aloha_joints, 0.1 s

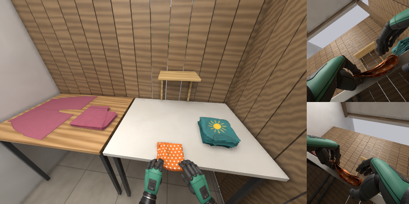R joints -19 5 -5 91 -37 47 39, 406 -85 802, 76 53 -38, 32 20 93, 54, tips 15 13 124, 21 81 125, 4 82 125, -13 82 121, -27 84 109. L joints 5 24 -61 87 -111 -62 127, 424 25 808, 92 -13 -36, -35 5 -93, 0, tips 17 -38 125, 22 -53 126, 9 -52 126, -12 -47 121, -28 -49 110. Torso joints 291. Base. Camera 125 14 1370, 84 13 -52, 15 -99 -1
[0.090, 0.413, -1.066, 1.525, -1.937, -1.089, 2.218, 0.00, 0.017, -0.038, 0.125, 0.022, -0.053, 0.126, 0.009, -0.052, 0.126, -0.012, -0.047, 0.121, -0.028, -0.049, 0.110, -0.331, 0.094, -0.082, 1.589, -0.641, 0.823, 0.677, 0.56, 0.015, 0.013, 0.124, 0.021, 0.081, 0.125, 0.004, 0.082, 0.125, -0.013, 0.082, 0.121, -0.027, 0.084, 0.109, 0.291, 0.000, 0.000, 0.000]

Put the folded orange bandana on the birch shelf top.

[0.090, 0.412, -1.067, 1.520, -1.936, -1.088, 2.221, 0.00, 0.020, -0.078, 0.103, 0.018, -0.027, 0.113, 0.005, -0.038, 0.119, -0.012, -0.047, 0.121, -0.028, -0.049, 0.110, -0.295, 0.097, -0.105, 1.535, -0.585, 0.852, 0.623, 0.56, 0.015, 0.013, 0.124, 0.021, 0.081, 0.125, 0.004, 0.081, 0.125, -0.013, 0.082, 0.121, -0.027, 0.084, 0.109, 0.292, 0.000, 0.000, 0.000]
